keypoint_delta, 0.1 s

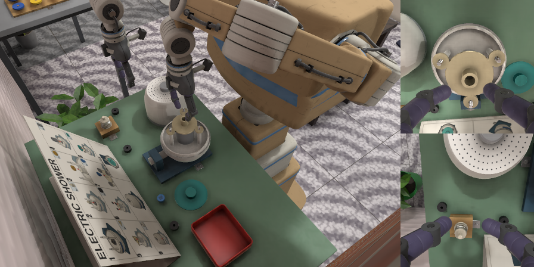R -221 644 680, 0 100 0, 55 0 -83, 32, tips 0 -25 146, 0 24 146. L -48 638 551, 0 100 0, 55 0 -83, 35, tips 0 26 146, 0 -25 146. Base. Camera 831, 0 80 60, 100 0 0

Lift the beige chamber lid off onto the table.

R501499499498501505503501497t500500500i500500500 L501500498502500497497500505i500500500 B500500500
